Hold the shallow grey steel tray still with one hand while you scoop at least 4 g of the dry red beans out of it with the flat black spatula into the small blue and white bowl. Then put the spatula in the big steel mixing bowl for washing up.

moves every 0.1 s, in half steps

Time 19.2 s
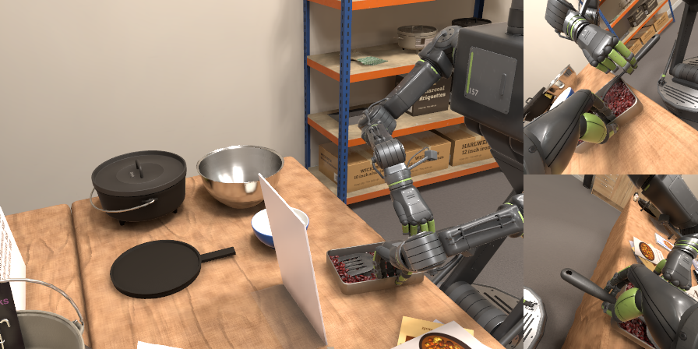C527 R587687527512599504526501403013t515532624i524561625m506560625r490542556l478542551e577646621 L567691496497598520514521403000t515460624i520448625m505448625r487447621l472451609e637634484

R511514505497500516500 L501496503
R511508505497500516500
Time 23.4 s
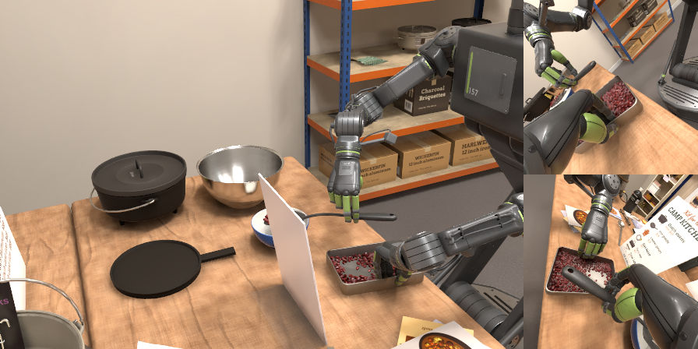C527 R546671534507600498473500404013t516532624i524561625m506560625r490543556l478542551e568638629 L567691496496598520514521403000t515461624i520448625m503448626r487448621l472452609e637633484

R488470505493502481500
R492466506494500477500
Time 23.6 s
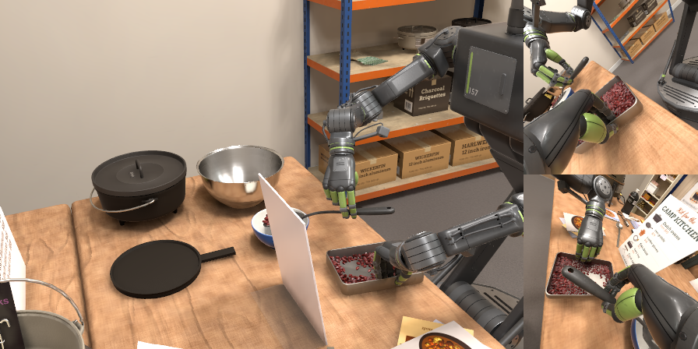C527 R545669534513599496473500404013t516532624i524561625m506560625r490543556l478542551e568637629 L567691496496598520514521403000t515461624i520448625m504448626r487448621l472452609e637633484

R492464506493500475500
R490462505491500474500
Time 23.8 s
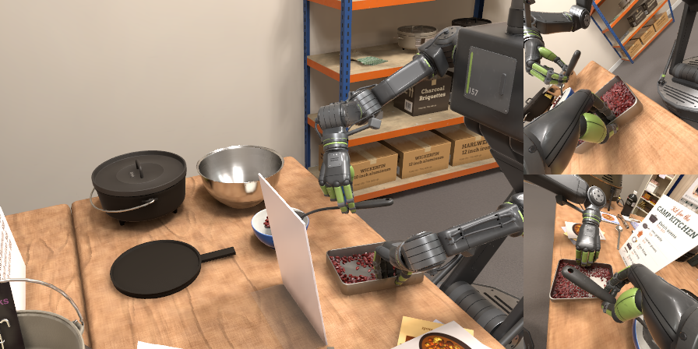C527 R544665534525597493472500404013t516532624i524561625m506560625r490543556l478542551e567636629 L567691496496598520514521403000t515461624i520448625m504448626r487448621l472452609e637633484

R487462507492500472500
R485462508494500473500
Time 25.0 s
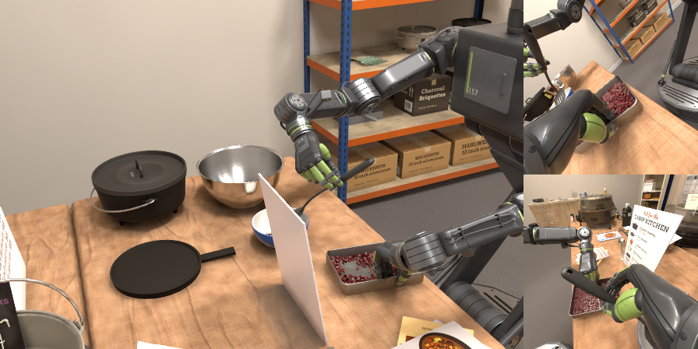C527 R536649536562577483473501404013t515532624i524561625m506560625r490543556l478542551e565624620 L567691496497598520514520403000t515461624i520448625m503448626r487448621l471451609e637633484

hold
hold
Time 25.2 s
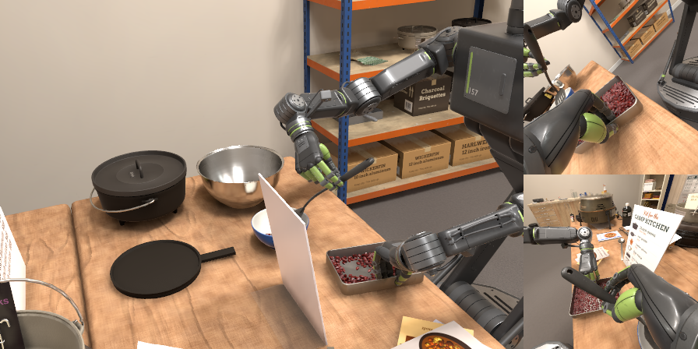C527 R536649536562577483473501404013t515532624i524561625m506560625r490543556l478542551e565624620 L567691496497598520514520403000t515461624i520448625m503448626r487448621l471451609e637633484

hold
R503496503
Lr500501500
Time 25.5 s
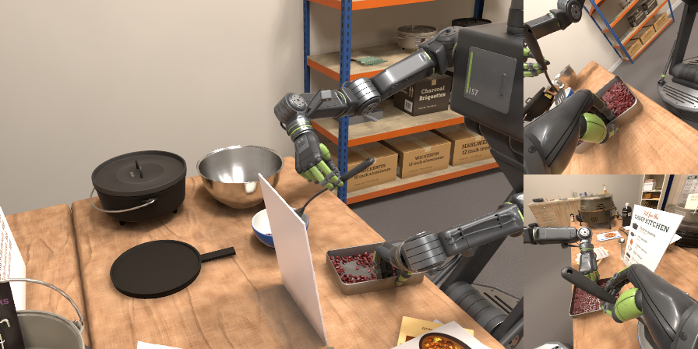C527 R536649536562577483473501404013t515532624i524561625m506560625r490543556l478542551e565624620 L567691496497598520514520403000t515461624i520448625m503448626r487448621l471451609e637633484

hold
R503498503
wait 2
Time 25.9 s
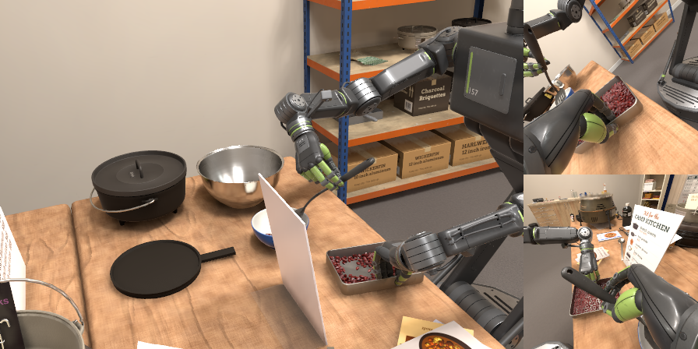C527 R536649536562577483473501404013t515532624i524561625m506560625r490543556l478542551e565624620 L567691496497598520514521403000t515461624i520448625m503448626r487447621l471451609e637633484

R508494502501500504500 Lt501487495i500508497m501504498l500501500
R514488502501500509500 Lt500498500i500501500m500501500r500501500l500501500
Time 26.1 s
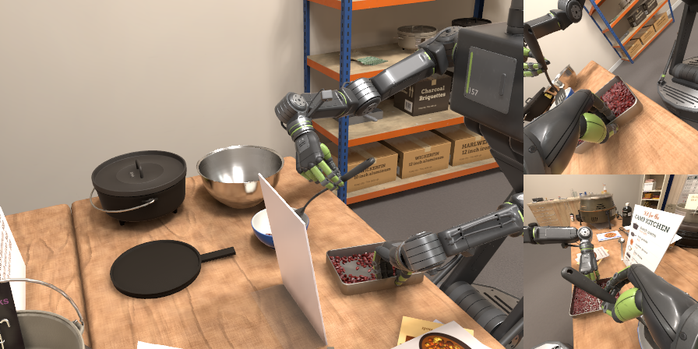C527 R537649536561578484473501404013t515532624i524561625m506560625r490543556l478542551e565625620 L567691496497598520514521403000t515461624i520448625m503448626r487447621l471451609e637633484

R518482503503502516500 Lt500502500i500498500m500498500r500498500l499498500
R519478508506504523500 Lt500503500i500496500m500496500r500496500l499496500
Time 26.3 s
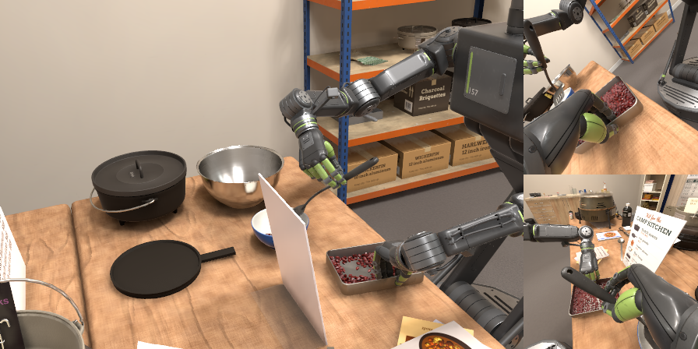C527 R538648536557581484472501404013t515532624i524561625m506560625r490543556l478542551e564626623 L567691496497598520514521403000t515462625i520447626m503447626r487447622l471451609e637633484

R509472524507506525500e487498542 Lt500507499i500492499m500491499r500491500l499489500
R493468542507510525500 Lt500520499i500481499m500484499r500483500l499478500
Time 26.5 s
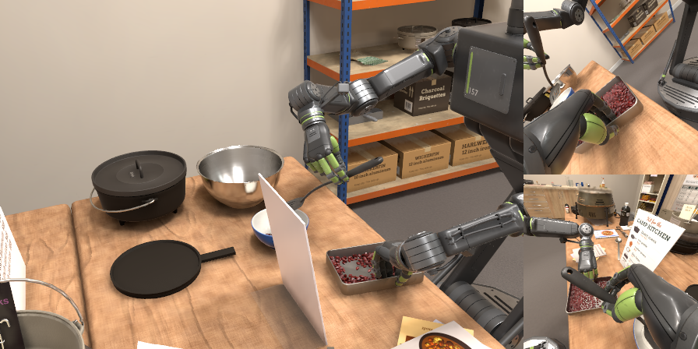C527 R539646538548586485470501405013t515532624i524561625m506560625r490543556l478542551e563627627 L567691496497598520514521403006t515465624i520443625m503444625r487443622l471447609e637633484

R472470564507516525500 L503490503t500524500i500478500m500474500r500480500l500471500
R454478580508520521500 L503482503i501480500l500480501
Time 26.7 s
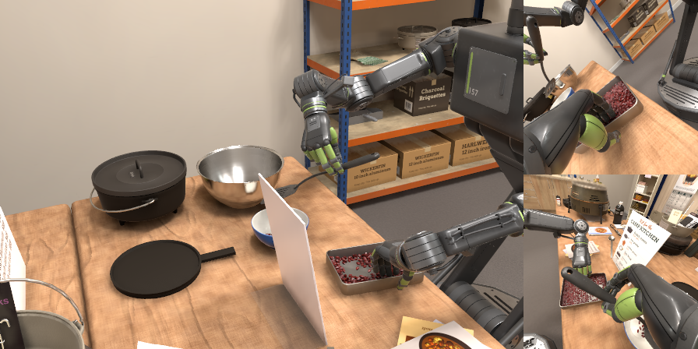C527 R537643542541590485466500406013t515532624i524561625m506560625r490543556l478542551e562626634 L567691496497598520514521403026t515475624i520433625m503435625r487434622l470434610e637633484

R442490587509522519500 L502468501m501488500r500487500l502487500
R437500589509522519500 L503454499l502495499
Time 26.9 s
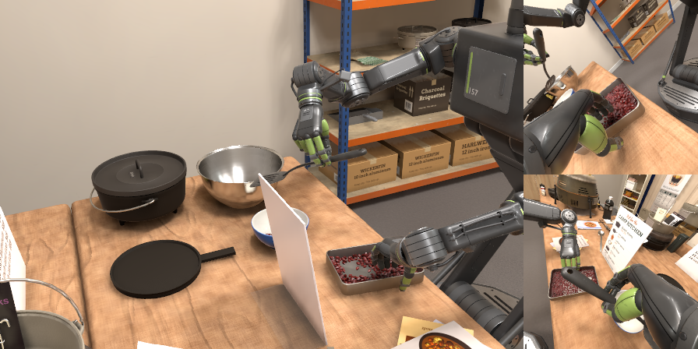C527 R529642553531594485457500410013t515532624i524561625m506560625r490543556l478542551e561625642 L567687496497598520514521403054t515488624i521419625m503419625r487422622l471419610e638632483

R437512587509520518500 L503438497l502497499
R438522585510520516500 L503428499
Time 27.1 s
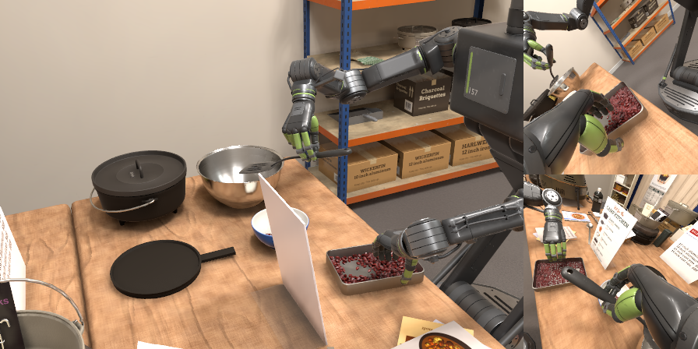C527 R522643563523596486450500414013t515532624i524561625m506560625r490543556l478542551e561626649 L567681495497598520514520403056t515489624i521418625m504418625r487418622l472416609e639630481

R442532578507518513500 L500428500
R445536571504516508500 L502434501
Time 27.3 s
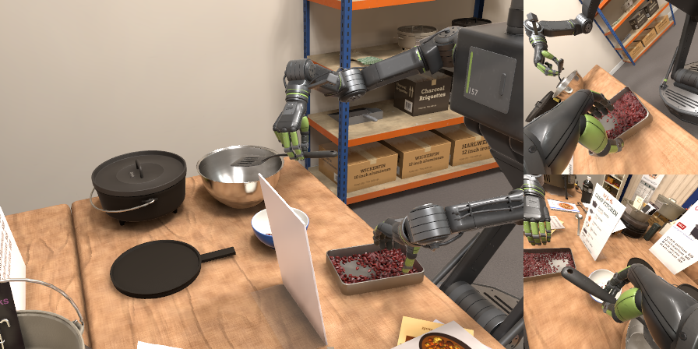C527 R515647571518598488444500417013t515532624i524561625m506560625r490543556l478542551e561626655 L567674495497598520514520403056t515489624i521418625m504418625r487418622l473416609e640628479

R453536559498512499500 L502448501
R459532546493508489500 L501466503
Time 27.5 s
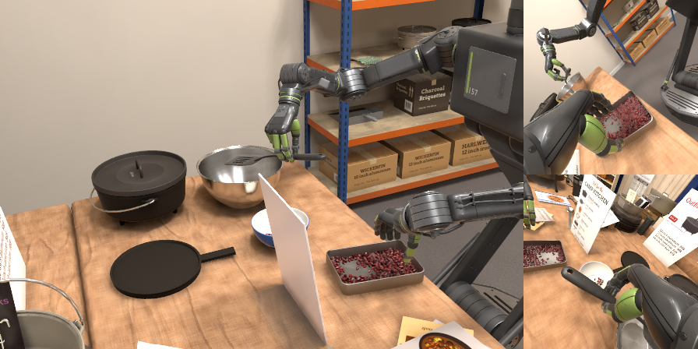C527 R510651578517598487440499420013t515532624i524561625m506560625r490543556l478542551e562628658 L567668495497598520514520403056t515489624i521418625m504418625r487418622l473416609e640626478

R466526536485504481500 L501482503
R471522527480502475500
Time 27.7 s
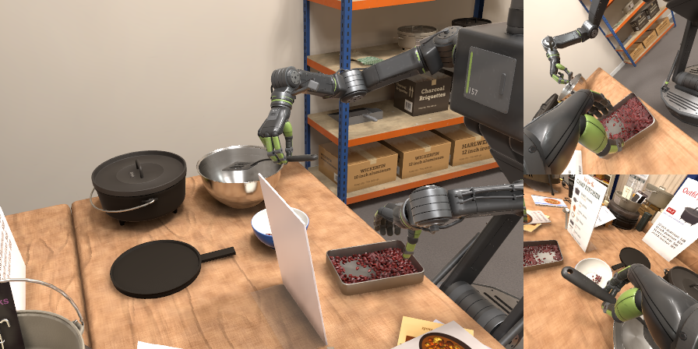C527 R506654582524595481438500421013t515532624i524561625m506560625r490543556l478542551e563629658 L567666495497598520514520403056t515489624i521418625m504418625r487418622l473416609e640625478

R476522522480502477500
R480522517483500480500
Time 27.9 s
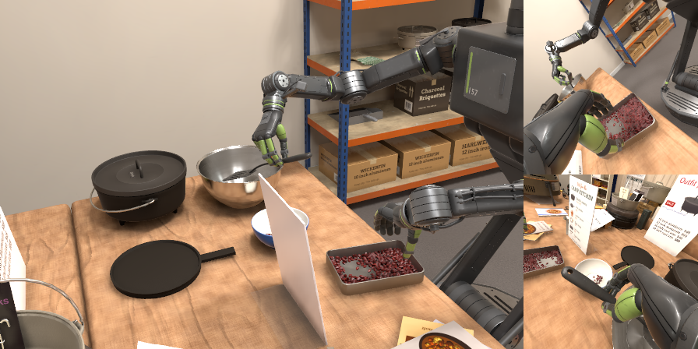C527 R503656584532591474438499422013t515532624i524561625m506560625r490543556l478542551e563629657 L567666495497598520514520403056t515489624i521418625m504418625r487418622l473416609e640625478

R485524514488500486500
R488522511492500491500
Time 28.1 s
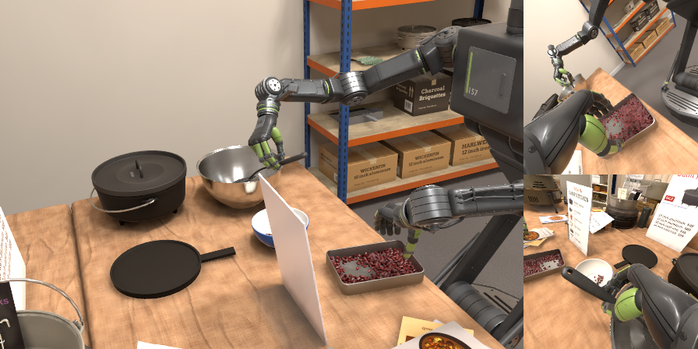C527 R502659585538587469438499422013t515532624i524561625m506560625r490543556l478542551e563629655 L567666495497598520514520403056t515489624i521418625m504418625r487418622l473416609e640625478

R491522510495500494500
R493518508497500495500
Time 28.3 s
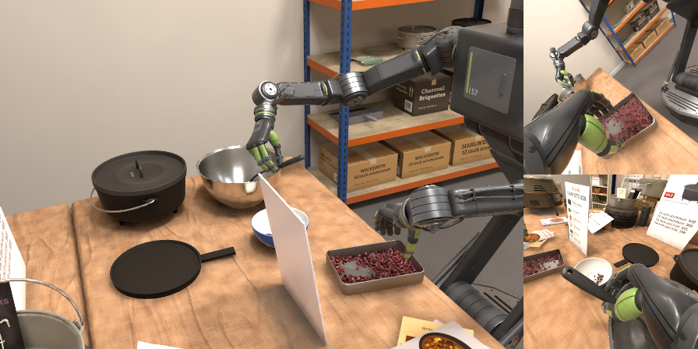C527 R500662586540586468438499422013t515532624i524561625m506560625r490543556l478542551e562629653 L567666495497598520514520403056t515489624i521418625m504418625r487418622l473416609e640625478

R498514506499500497500
R499508504
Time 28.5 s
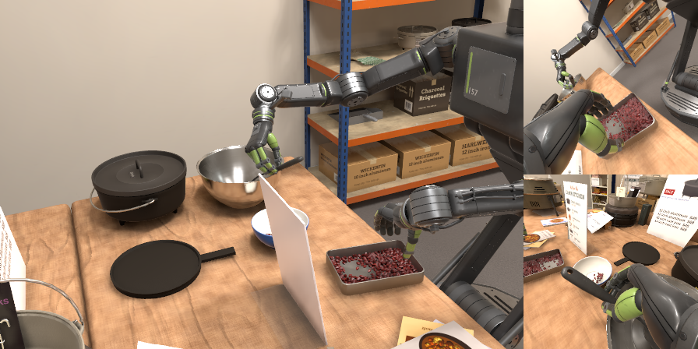C527 R500664586541585467438500422013t515532624i524561625m506560625r490543556l478542551e562629652 L567666495497598520514520403056t515489624i521418625m504418625r487418622l473416609e640625478

R501502503500500500500
hold
